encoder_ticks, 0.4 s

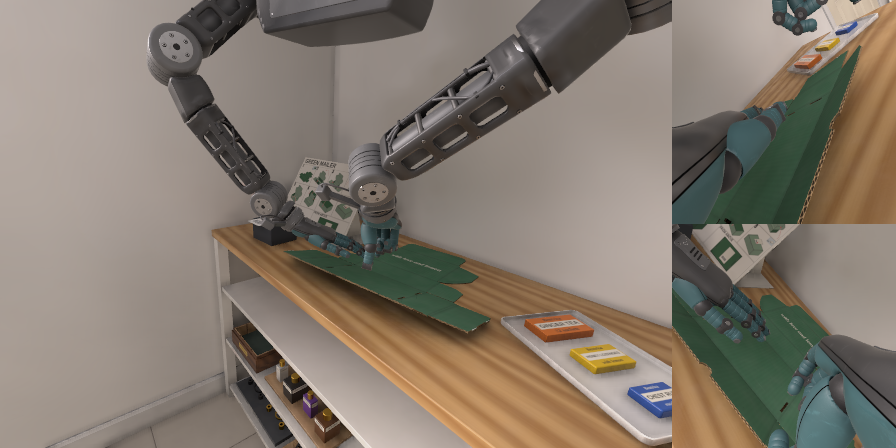R joints -51 44 -63 105 -86 -56 109, -78 -148 922, 3 1 -100, 97 23 3, 24, tips 17 20 106, 17 74 107, 6 44 74, -10 40 66. L joints -55 8 -25 87 -55 14 20, -13 20 839, 13 -16 -98, -58 79 -21, 29, tips 55 -104 74, 27 -143 97, 4 -153 102, -18 -144 98. Torso joints 721. Base. Camera -619 -440 1185, 78 56 -29, 59 -81 3
1464,2547,1336,3240,1067,1416,3285,24,17,20,106,17,74,107,6,44,74,-10,40,66,1417,2142,1761,3041,1420,2204,2278,29,55,-104,74,27,-143,97,4,-153,102,-18,-144,98,721,0,0,2048

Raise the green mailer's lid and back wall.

1481,2590,1392,3329,1221,1461,3189,24,18,21,106,17,74,107,6,44,74,-10,40,66,1440,2116,1781,2986,1426,2234,2254,29,55,-104,74,27,-143,96,4,-153,103,-18,-144,98,721,0,0,2048
